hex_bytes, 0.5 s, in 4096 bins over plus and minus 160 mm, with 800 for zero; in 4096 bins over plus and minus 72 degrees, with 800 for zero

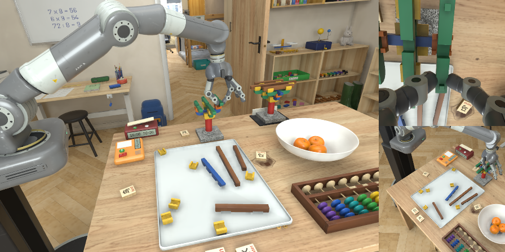R 115 355 941, 6 100 3, 98 -7 20, 10, tips 0 -18 175, 30 95 176, 0 15 177, -30 95 176. Base. Camera 552, -3 45 89, 100 7 0

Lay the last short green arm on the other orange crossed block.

8017F1895800800800FFF800800800800800800800800800800800800800800800
